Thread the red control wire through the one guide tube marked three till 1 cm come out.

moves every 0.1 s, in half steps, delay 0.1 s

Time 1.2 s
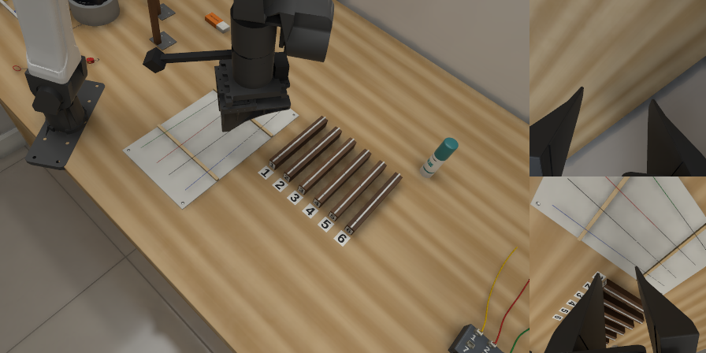C558 R496626350506600503476499597039 L505619489499600499516501599075

R456528491502438483500
R456534491502438483494
R456538491500438484500
R457542493500440484494
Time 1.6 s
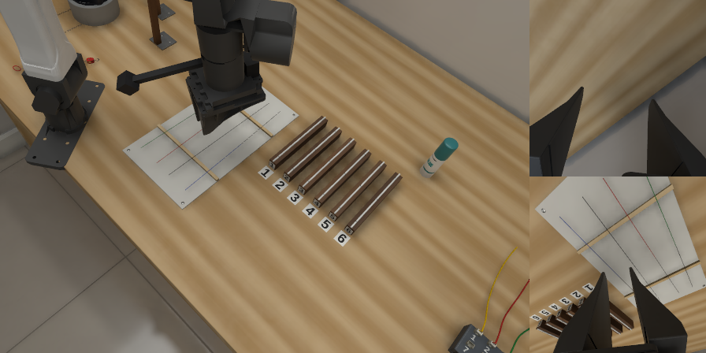C558 R487630350509599505454499589027 L505619489499600499516501599075

R459544494500442484500
R463546496500446484500
R468544498501454486500
R472540500503462489500
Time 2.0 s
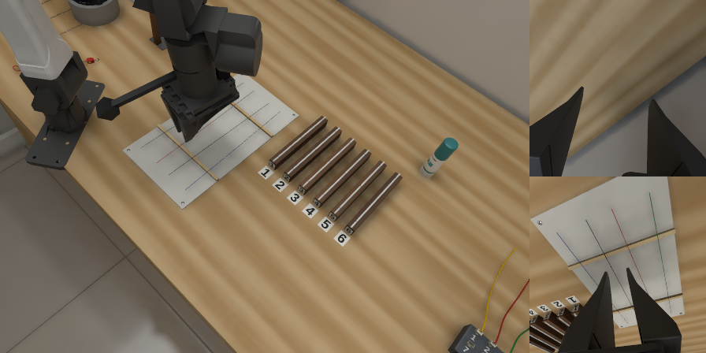C558 R480636349511599508436501576021 L505619489499600499516501599075

R476534502
R480524502501484495500
R486516504502490496500
R492508502
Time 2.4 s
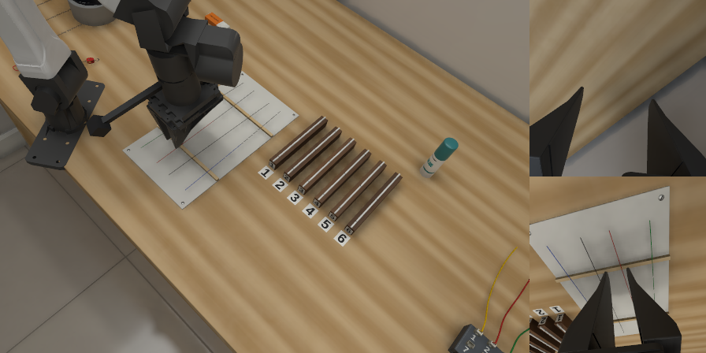C558 R475640349511599510427501568021 L505619489499600499516501599075

hold
hold
R501504502
R503510501
R507518500
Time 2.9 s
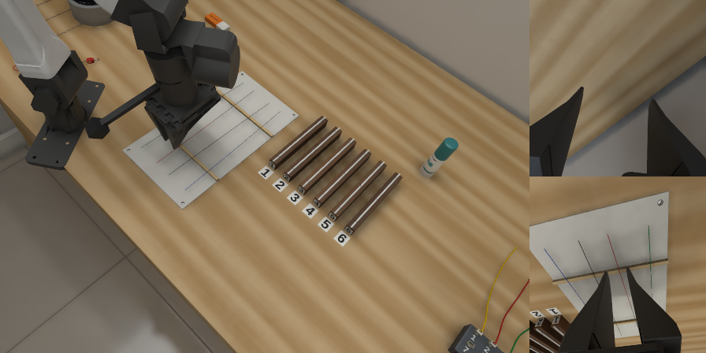C558 R475641349511599510426501567021 L505619489499600499516501599075

R511528498
R511536498
R506542499503500501500
R500544500502500503500
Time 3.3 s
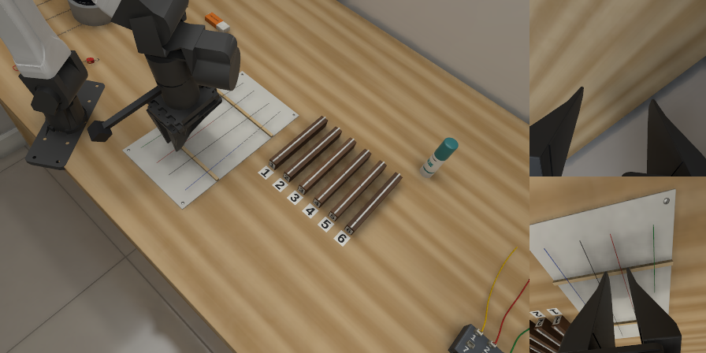C558 R476643349512599510426502567021 L505619489499600499516501599075

R494538501503500505500
R491530501503500505500
hold
R492518502
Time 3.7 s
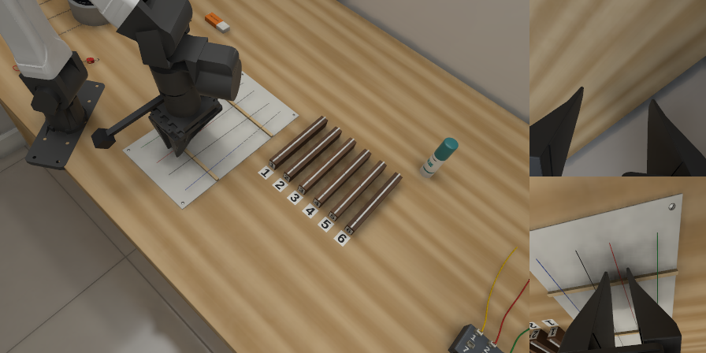C558 R475647349510599510426501567021 L505619489499600499516501599075

R494514501
R494512501504498502497
R495510503504498502496
hold
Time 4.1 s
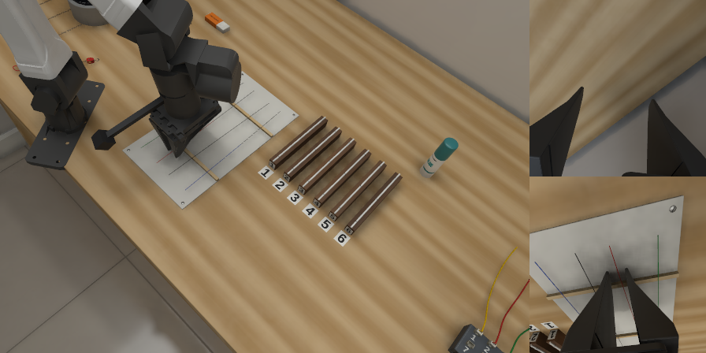C558 R475648349510599510426500568017 L505619489499600499516501599075

R494510501502500503497
hold
R494510501502500503497
hold
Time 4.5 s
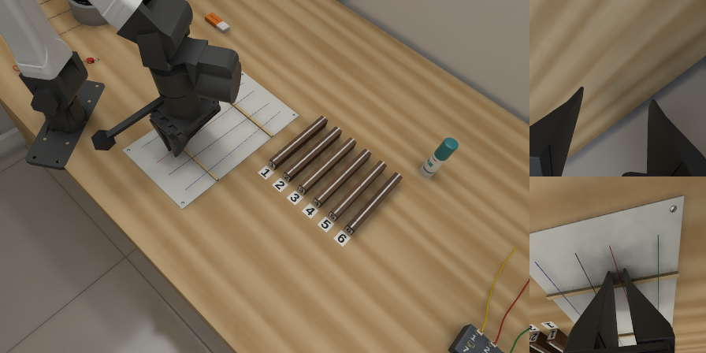C558 R475648349510599510426500568011 L505619489499600499516501599075

R494510501502500503497
hold
R494510501502500503497
hold
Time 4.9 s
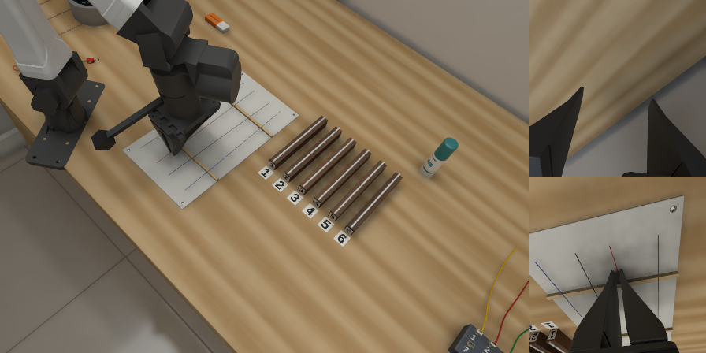C558 R475648349510599510426500568000 L505619489499600499516501599075

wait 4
R492492493499496503500
R490474483496494500500
R491458464488490495500
R493446440481488488500
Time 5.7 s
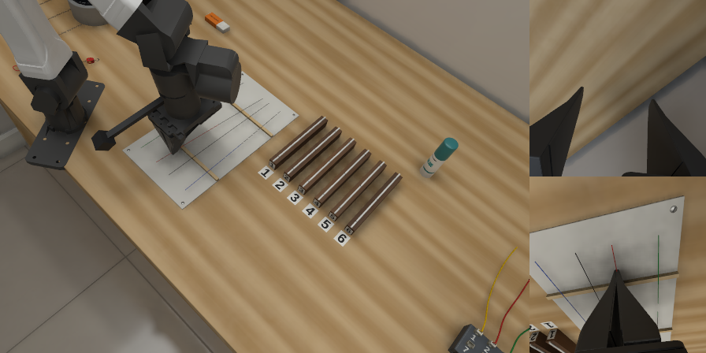C558 R475647348509599510426500567000 L505619489499600499516501599075

R509440412470486476500
R521442386462486467500
R530450369457488462500
R539456360455490459500
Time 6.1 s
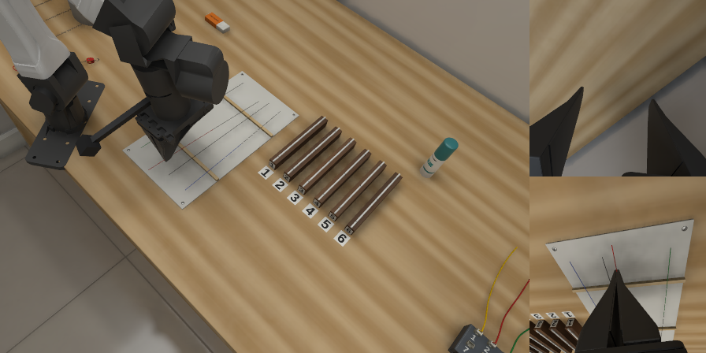C558 R474641340517599502425511565000 L505619489499600499516501599075

R543468355458492460500
R544482357459492461500
R545490358460494463500
R547494359460496463500
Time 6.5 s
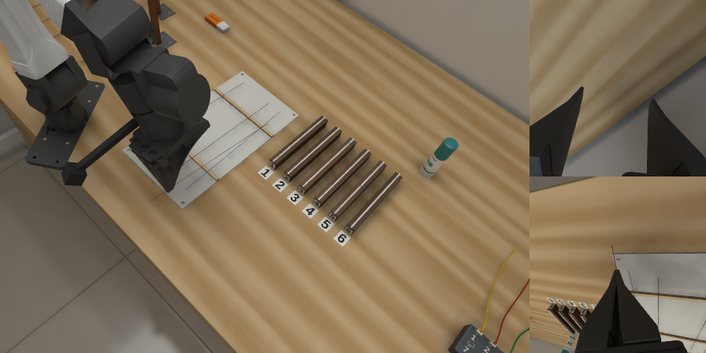C558 R477637322532594486429534562000 L505619489499600499516501599075

R554496362458498464500
R560498365460500463500
R562500376462502467500
R562504392467502471500
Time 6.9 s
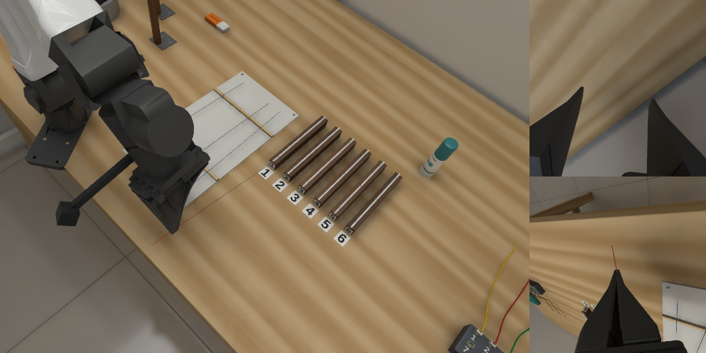C558 R482637305543586471436551557000 L505619489499600499516501599075

R558516420480502482500
R550530450491502492500
R539532472499502498500
R532526484503500501500
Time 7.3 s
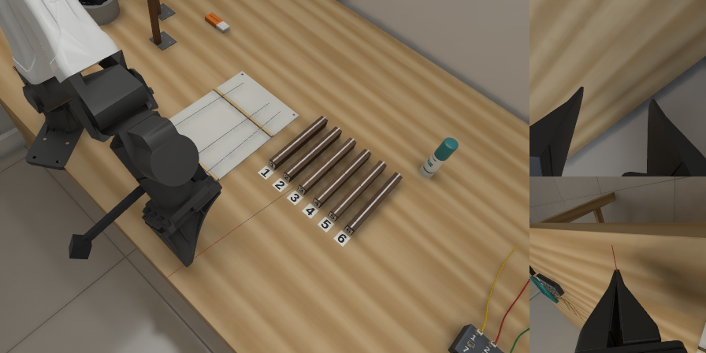C558 R488641295548580464440560553000 L505619489499600499516501599075

hold
hold
R522490487
hold
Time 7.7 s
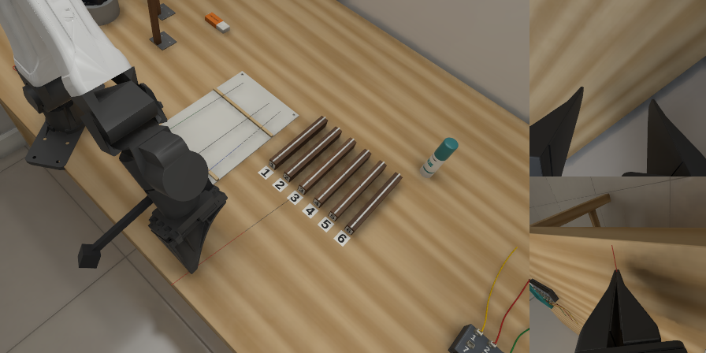C558 R489644294547581466439558554000 L505619489499600499516501599075

hold
R515498505505506493500
R515498517510508489500
R516498519508504493500
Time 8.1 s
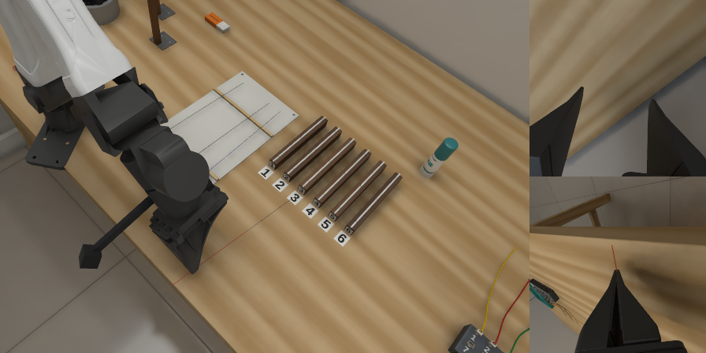C558 R490644294547581466440558555000 L505619489499600499516501599075

R516496516502498496500
R515494510499494498500
hold
hold
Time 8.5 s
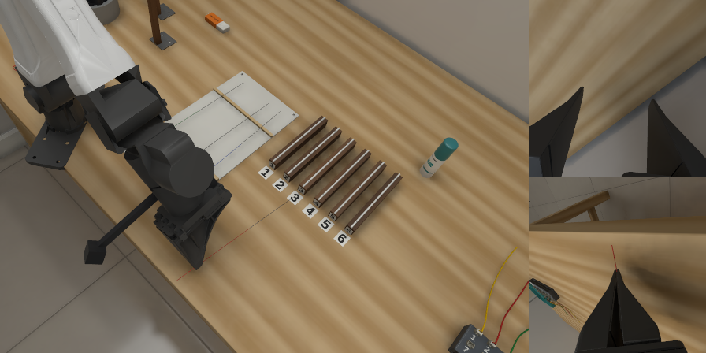C558 R491645296548581467441558556000 L505619489499600499516501599075

R506494503497496499500
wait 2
R510496506501496497500
R512498509504496495500
R507498505502496496500
R503496501501500497500
R502496499500500500500
hold
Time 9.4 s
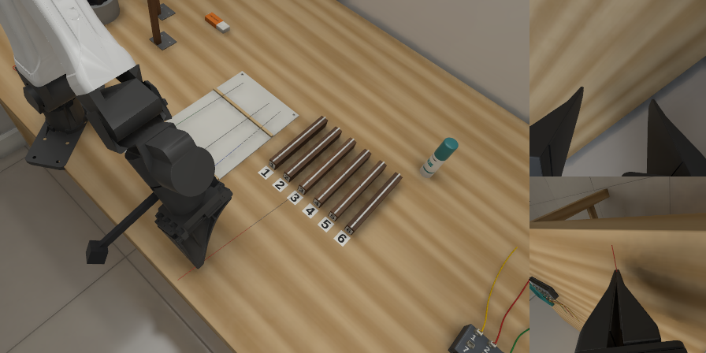C558 R491645297549581468441558556000 L505619489499600499516501599075

hold
R506496503500498500500
R512496509500496500500
R514496513500494500500
R518496515
R518496515500494500500
R514496513500494500500
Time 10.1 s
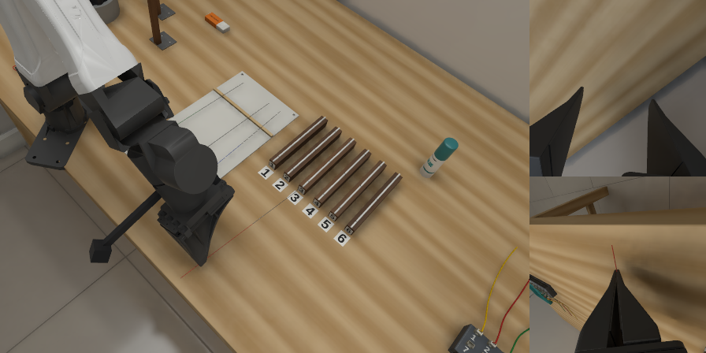C558 R492645298549581469440558555000 L505619489499600499516501599075

R511496510
hold
hold
hold
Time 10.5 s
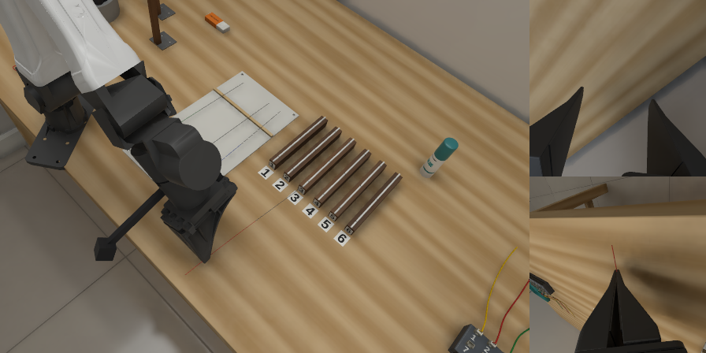C558 R494645299550581470439558554000 L505619489499600499516501599075

hold
R510498501499502498500
R514498501497504499500
R524498505
R534498510496502500500
R545498513495500503500
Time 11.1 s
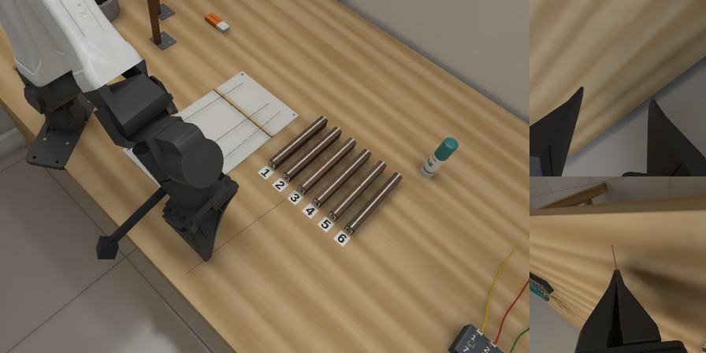C558 R494645300550581470439557554000 L505619489499600499516501599075

R554496517495496503500
R562492519495494503500
R567492524495496503500
R565496532
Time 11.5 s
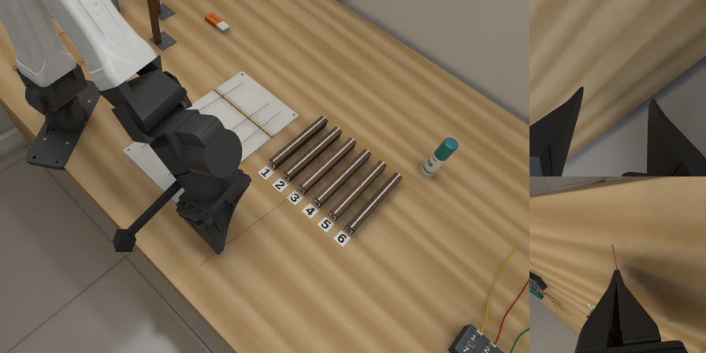C558 R500645303549582470436557552000 L505619489499600499516501599075

R564500542
R559504549
R555504554
R553504555
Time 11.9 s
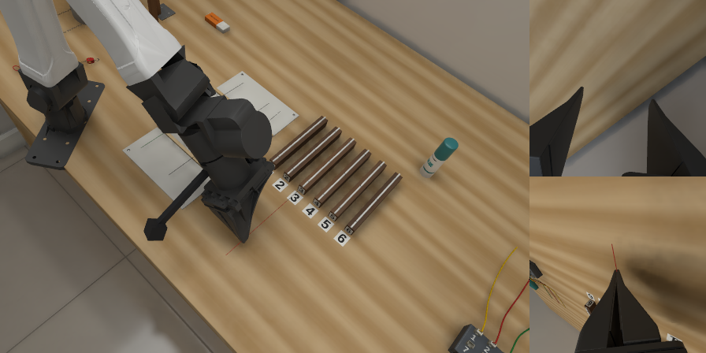C558 R509644308550581471434558548000 L505619489499600499516501599075

R552502553
R550502550499506503500
R546502547499504503500
R542502540
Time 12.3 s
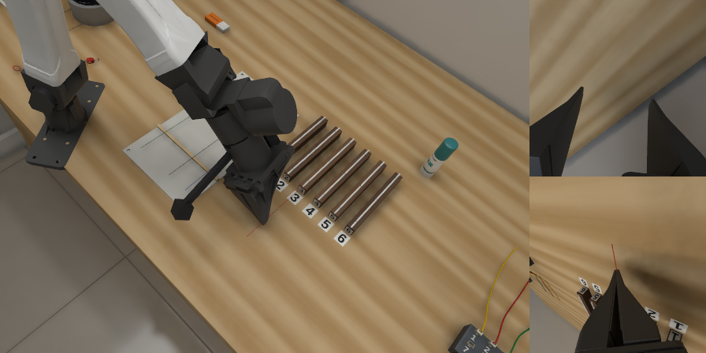C558 R517644316550581471434558548000 L505619489499600499516501599075

R537504536499502505500
R530504529499500505500
R524504521
R514504513499500503500
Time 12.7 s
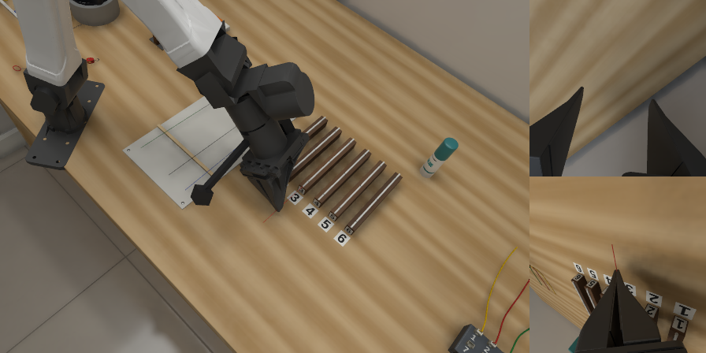C558 R523644322551581471434558547000 L505619489499600499516501599075

hold
R504506502499502503500
hold
R503506501499502503515
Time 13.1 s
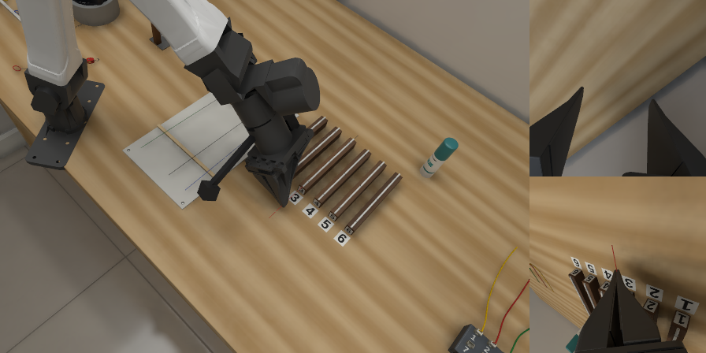C558 R524644324551581472433558547000 L505619489499600499516501599075

hold
hold
R503504501
R499502503499502503508
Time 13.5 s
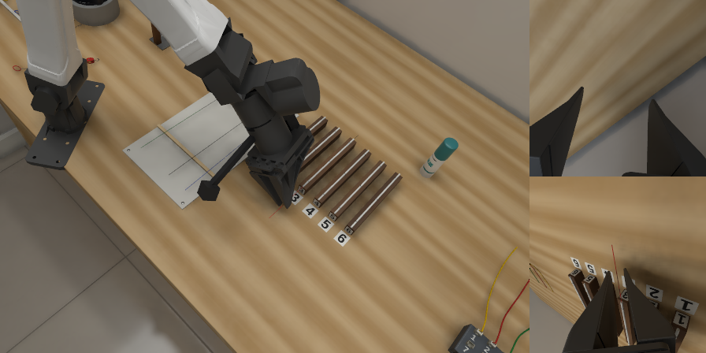C558 R524644324551581472433558547015 L505619489499600499516501599075

R479494508500502507500
R458482515502502511507
R443454522503502512500
R436420526501502509508
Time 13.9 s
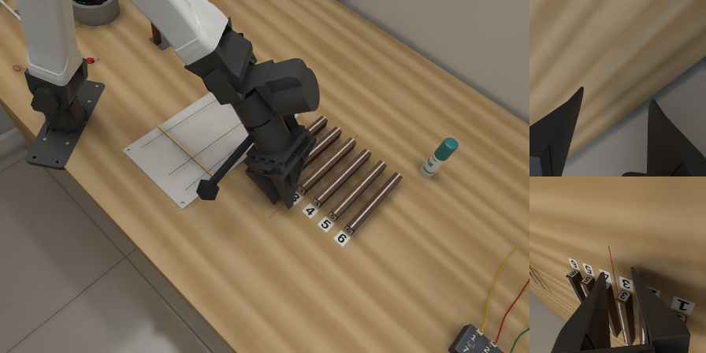C558 R523644324549582472432556547030 L505619489499600499516501599075

R441394525499502503500
R450390522499502498500
R467406515498502497500
R484424509499502494500
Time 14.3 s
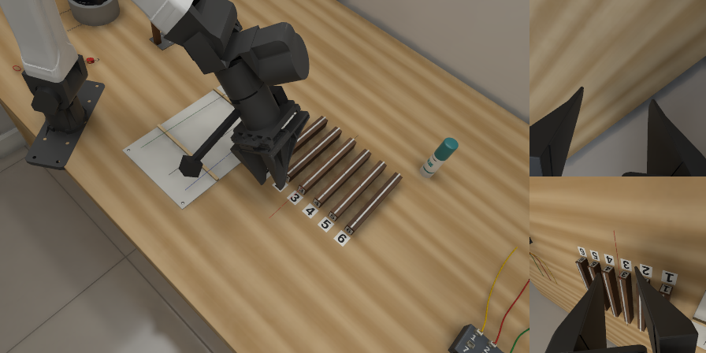C558 R517632327550582472432557547038 L505619489499600499516501599075

R498442504498502492500
hold
R503468501
hold
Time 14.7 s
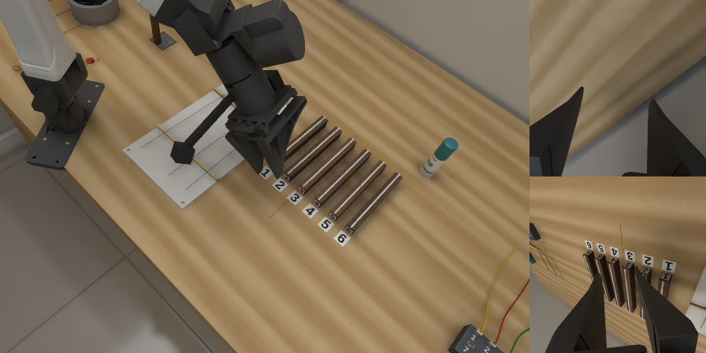C558 R516626328551581472433558547038 L505619489499600499516501599075

hold
hold
hold
hold
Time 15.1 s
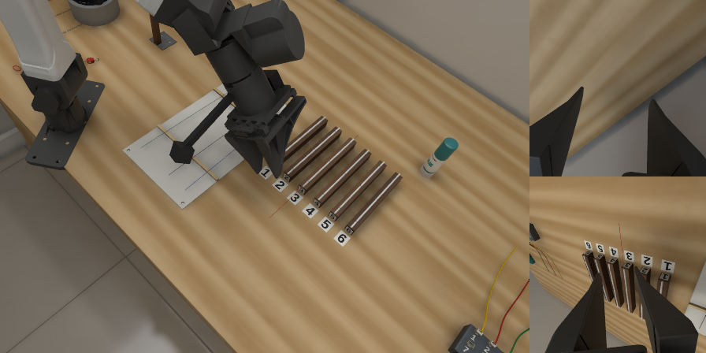C558 R515627328551582472433557547038 L505619489499600499516501599075

hold
hold
hold
hold
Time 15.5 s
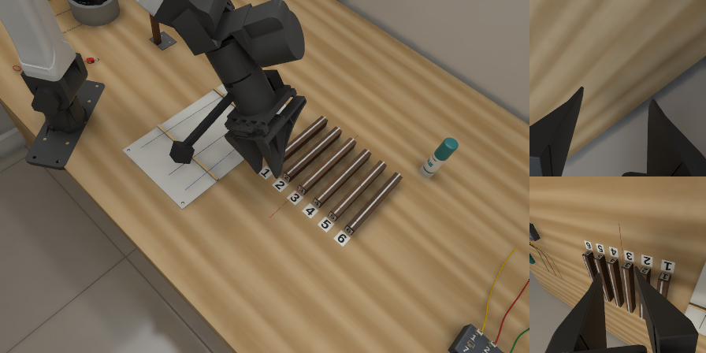C558 R515627328551582472433557547038 L505619489499600499516501599075

done
